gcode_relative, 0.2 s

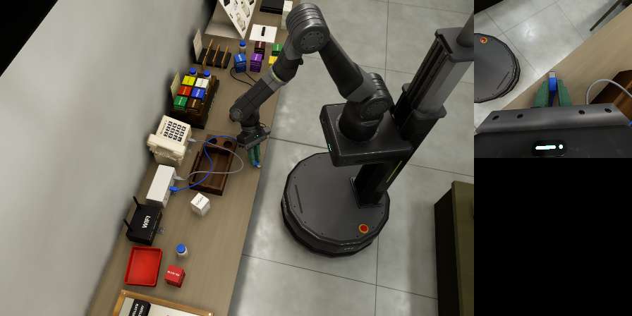R 474 94 21, -8 52 -85, 80 54 26, 16. Base. Camera 627 832 1253, -6 -52 -85, -99 11 0

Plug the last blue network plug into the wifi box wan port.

G91 G1 X1.3 Y0.2 Z0.6 A-2.2 B2.9 C-0.1 S14.5
